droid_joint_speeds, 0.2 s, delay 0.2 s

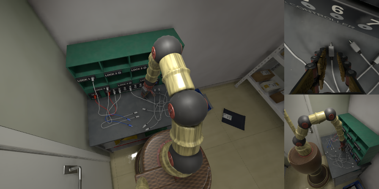R joints 2 34 38 93 41 8 -66, 584 2 839, 17 8 -98, 39 -92 -1, 25. Torso joints 350. Base. Camera 44 174 1825, 48 -13 -87, -26 -97 0

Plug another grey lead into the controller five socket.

[0.01, 0.01, 0.01, -0.02, 0.00, 0.00, 0.00, 1.00, 0.000, 0.000, 0.000, 0.00]
